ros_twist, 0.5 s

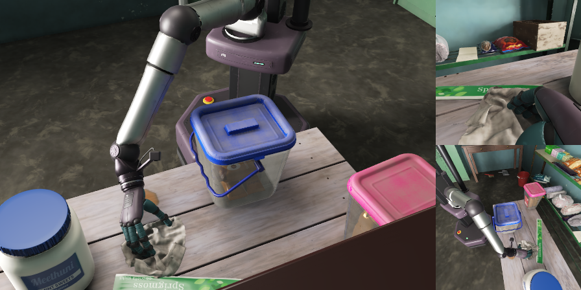R 735 28 19, 8 65 -75, 99 6 15, 89, tips 18 -5 124, 21 98 125, 4 99 125, -12 99 122, -28 99 105. Camera 1250 393 935, -67 -27 -69, -38 92 1

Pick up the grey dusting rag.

twist: {linear: {x: 0.000, y: 0.001, z: 0.000}, angular: {x: 0.00, y: 0.00, z: 0.00}}
gripper: {position: 0.079}
thumb: {thumb_x: 0.001, thumb_y: 0.018, thumb_z: 0.002}
index: {index_x: 0.000, index_y: -0.008, index_z: 0.002}
middle: {middle_x: 0.000, middle_y: -0.004, middle_z: 0.000}
ring: {ring_x: 0.000, ring_y: -0.013, ring_z: 0.000}
little: {little_x: 0.001, little_y: -0.006, little_z: 0.003}
